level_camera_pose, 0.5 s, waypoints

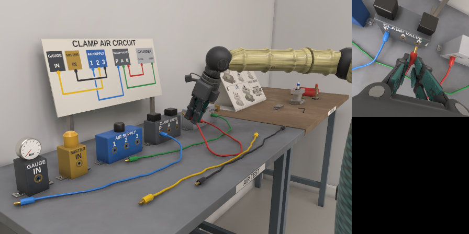R 65 277 1109, -33 90 27, 57 -4 82, 15. Camera 377, 0 25 97, 100 0 0
R516569527467590527557496582015

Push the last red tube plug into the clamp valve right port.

R516581530468591525561500580000
